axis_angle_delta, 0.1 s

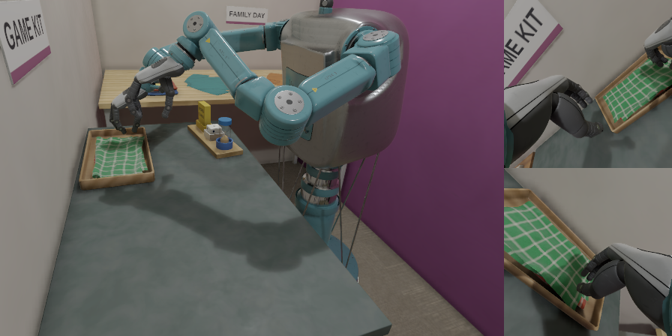R 659 -123 57, 0 -3 -100, 100 2 0, 15, tips 15 32 124, 21 62 125, 4 63 125. L 598 95 177, 9 1 -100, -100 -2 -9, 45, tips 15 -16 124, 21 -77 126, 4 -77 125. Base. Camera 637 860 425, -33 -82 -46, -94 34 7

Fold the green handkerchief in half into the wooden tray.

right position: 0.2 0.2 -1.8; rotation: 0.36 -0.93 -0.04 0.3; gripper: 1.6; thumb: 0.0 -0.1 0.0; index: 0.0 0.1 0.0
left position: 0.0 0.0 0.0; gripper: 4.6; thumb: 0.0 0.0 0.0; index: 0.0 0.0 0.0; middle: 0.0 0.0 -0.1
base: 0.0 0.0 0.0
